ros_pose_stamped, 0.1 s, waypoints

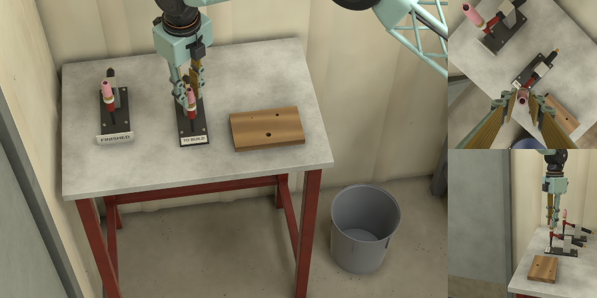R 667 767 179, 0 0 -100, 58 -81 0, 32. Camera -609 799 1593, 61 -5 -79, -13 -99 -3
pose: {position: {x: 0.6665, y: 0.7669, z: 0.1786}, orientation: {x: 0.952, y: 0.307, z: 0.001, w: 0.001}}
gripper: {position: 0.0316}

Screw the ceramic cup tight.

pose: {position: {x: 0.6661, y: 0.7668, z: 0.1792}, orientation: {x: 0.952, y: 0.305, z: 0.001, w: 0.001}}
gripper: {position: 0.0207}
